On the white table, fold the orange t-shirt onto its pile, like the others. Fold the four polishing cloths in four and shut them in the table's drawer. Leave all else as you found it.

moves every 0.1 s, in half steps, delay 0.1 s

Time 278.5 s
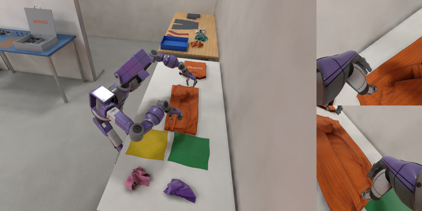C542 R534768511507600502594492533042t515519624i521575626m504575626r487576622e467728438 L584768630506600499403506523041t515481625i521425625m504425625r487424621e488699639

R466504530498484505500 L530502512501520504500
R464504530500482504500 L532502512501520504500
R464502530500482504500 L532502512501520504500
R464502530498482505500 L532502512501520504500
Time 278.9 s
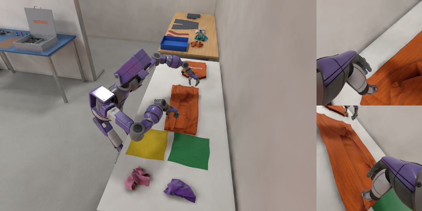C542 R526769517504600501589496545042t515519624i521575626m504575626r487576622e467728438 L591769632503600499407503538041t515481625i521425625m504425625r487424621e497706635

R466502530498484505500 L532504512503520503500
R466502530498484505500 L529504510503518503500
R476502522500488504500 L522502509501514504500
R484502514499492503500 L513500506501510502500
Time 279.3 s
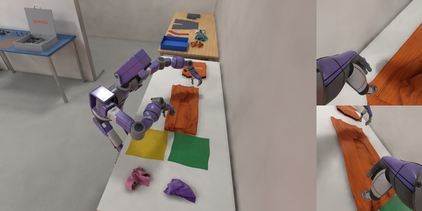C542 R519769523501600500584499555042t515519624i521575626m504575626r487576622e469727440 L597769635500600500413500550041t515481625i521425625m504425625r487424621e508711628

R492500507 L506500504
hold
hold
hold
hold
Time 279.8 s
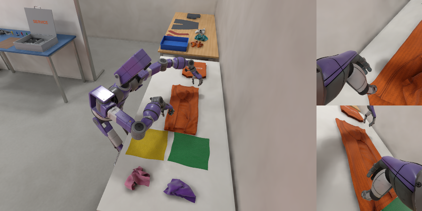C542 R518769524500600499583500556042t515519624i521575626m504575626r487576622e469727440 L598769635500600500414500551041t515481625i521425625m504425625r487424621e510712627

L499500498
L500500496 B500501500
L500500496 B499502500
L500502496
L498500494 B499502501
